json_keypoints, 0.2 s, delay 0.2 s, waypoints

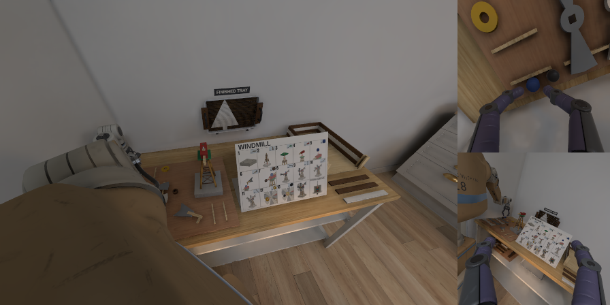R 382 -259 368, 5 100 -7, 95 -2 30, 126, tips 0 -74 146, 0 74 147. L 66 773 52, 0 0 -100, -78 -62 0, 32, tips 0 24 146, 0 -24 147. Base. Head 48 41. Camera 74 64 634, 50 56 -66, 74 -67 0
{"right": {"points": [376.1, -378.2, 376.2, 312.1, -256.9, 346.1, 451.6, -260.5, 389.3], "thumb": [0.0, -74.4, 146.1], "index": [0.0, 73.6, 146.7]}, "left": {"points": [66.3, 773.1, 171.8, 46.2, 757.4, 51.7, 86.6, 789.6, 51.8], "thumb": [0.0, 24.3, 146.2], "index": [0.0, -24.1, 146.7]}, "base": [0.0, 0.0, 0.000], "head": [0.837, 0.715]}

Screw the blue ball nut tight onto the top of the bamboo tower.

{"right": {"points": [376.1, -379.0, 376.0, 312.2, -257.6, 345.9, 451.7, -261.3, 389.3]}, "left": {"points": [66.9, 772.0, 150.4, 46.8, 756.1, 30.4, 86.8, 788.7, 30.4], "thumb": [0.0, 24.8, 146.0], "index": [0.0, -23.7, 146.8]}, "head": [0.825, 0.713]}
